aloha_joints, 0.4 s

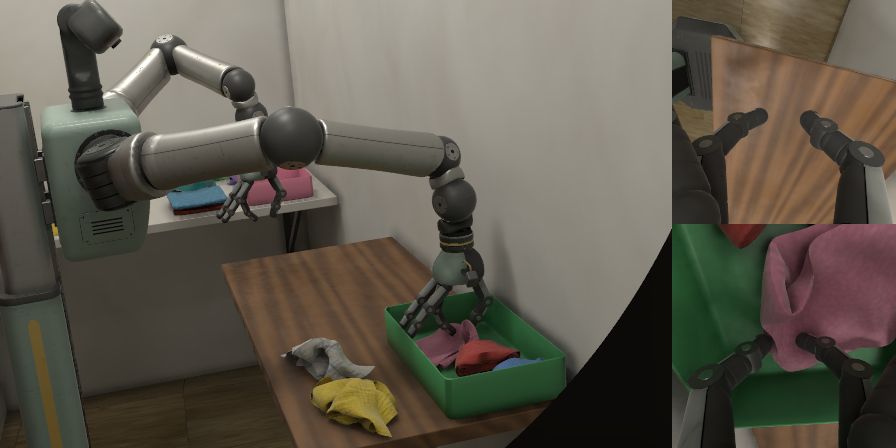R joints 106 42 -129 65 -70 22 -63, 621 -440 36, 0 0 -100, -100 8 0, 21, tips 0 -20 145, 23 102 129, 0 19 146, -23 102 129. L joints 126 49 -121 129 -73 16 -9, 423 236 122, 0 0 -100, 100 9 0, 29, tips 0 24 145, 23 -101 131, 0 -23 147, -23 -102 130. Torso joints 648. Base. Camera -3 -1859 686, 27 92 -27, 95 -30 -9
[2.208, 0.854, -2.115, 2.248, -1.280, 0.281, -0.156, 0.23, 0.000, 0.024, 0.145, 0.023, -0.101, 0.131, 0.000, -0.023, 0.147, -0.023, -0.102, 0.130, 1.855, 0.737, -2.245, 1.129, -1.216, 0.389, -1.095, 0.17, 0.000, -0.020, 0.145, 0.023, 0.102, 0.129, 0.000, 0.019, 0.146, -0.023, 0.102, 0.129, 0.648, 0.000, 0.000, 0.000]

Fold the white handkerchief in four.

[2.208, 0.854, -2.115, 2.249, -1.280, 0.281, -0.155, 0.24, 0.000, 0.024, 0.145, 0.023, -0.102, 0.129, 0.000, -0.023, 0.147, -0.023, -0.103, 0.129, 1.909, 0.747, -2.241, 1.149, -1.268, 0.399, -1.107, 0.20, 0.000, -0.022, 0.145, 0.023, 0.102, 0.129, 0.000, 0.021, 0.146, -0.023, 0.103, 0.129, 0.648, 0.000, 0.000, 0.000]
